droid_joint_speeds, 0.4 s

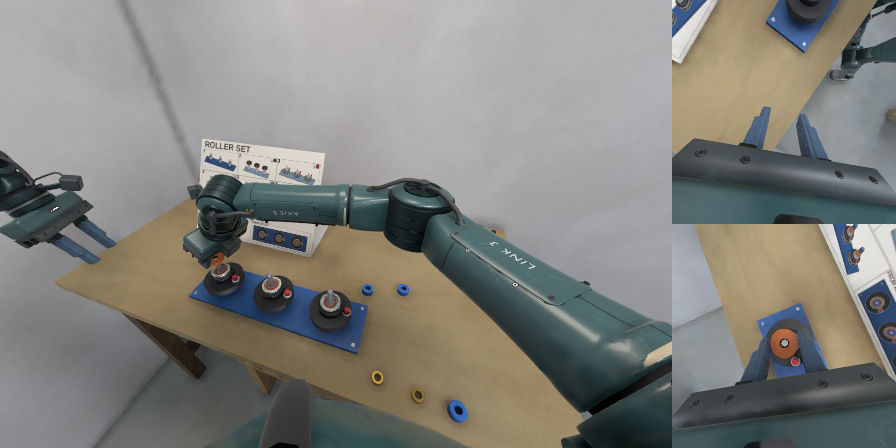R joints 86 -8 -89 68 -106 62 25, 510 202 120, 29 41 -86, 80 -60 -2, 37. L joints 99 54 -105 50 -61 91 -100, 540 439 146, -3 -34 -94, -100 9 0, 38. Torso joints 330. Base. Camera 115 -13 490, 78 -12 -61, -16 -99 0

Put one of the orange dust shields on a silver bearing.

[-0.06, -0.01, -0.04, -0.02, -0.04, -0.06, 0.00, 1.00, 0.00, 0.00, 0.00, 0.00, 0.00, 0.00, 0.00, 0.66, 0.000, 0.000, 0.000, 0.000]
